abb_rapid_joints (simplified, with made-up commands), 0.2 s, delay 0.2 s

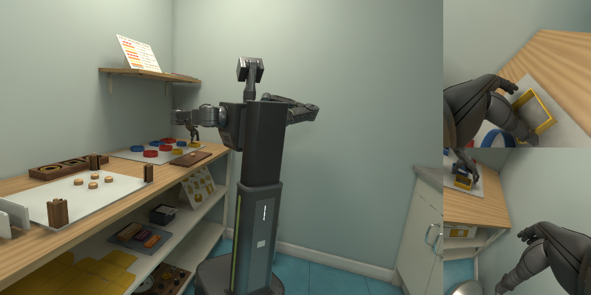R joints 142 84 -120 137 80 -79 54, 406 -288 225, 0 0 -100, 100 0 0, 81, tips 13 -10 103, 18 89 104, 3 90 105, -11 90 102, -24 88 86. L joints 83 18 -90 52 99 -48 -21, 679 50 57, 0 -1 -100, -64 77 -1, 81, tips 13 8 104, 20 -86 105, 5 -87 105, -8 -34 55, -18 -33 50. Torso joints 722. Base. Camera -984 678 406, 87 -45 -22, -45 -89 6
T_ROB_R: MoveAbsJ [142.1,84.2,-119.9,137.4,80.0,-78.8,53.9], v10, fine, tool0;
T_ROB_R: g_MoveTo 80.6;
T_ROB_R: Set_thumb [12.5,-10.4,103.3];
T_ROB_R: Set_index [17.7,89.0,104.3];
T_ROB_R: Set_middle [3.3,89.6,105.3];
T_ROB_R: Set_ring [-10.5,89.9,102.2];
T_ROB_R: Set_little [-23.7,87.9,85.8];
T_ROB_L: MoveAbsJ [82.9,17.9,-89.8,52.4,98.9,-48.4,-21.2], v10, fine, tool0;
T_ROB_L: g_MoveTo 80.6;
T_ROB_L: Set_thumb [13.0,8.0,104.0];
T_ROB_L: Set_index [20.1,-86.5,105.2];
T_ROB_L: Set_middle [5.2,-86.9,105.5];
T_ROB_L: Set_ring [-8.4,-33.7,55.4];
T_ROB_L: Set_little [-18.0,-33.1,50.1];
Set_torso [721.6];
Set_base [0.0,0.0,0.0];

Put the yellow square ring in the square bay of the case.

T_ROB_L: MoveAbsJ [81.1,17.9,-89.8,52.3,98.2,-47.0,-21.7], v50, fine, tool0;
T_ROB_L: Set_thumb [13.0,8.0,104.2];
T_ROB_L: Set_index [20.0,-86.5,105.4];
T_ROB_L: Set_middle [5.0,-87.8,105.5];
T_ROB_L: Set_ring [-8.5,-33.9,55.0];
T_ROB_L: Set_little [-17.8,-33.1,50.2];
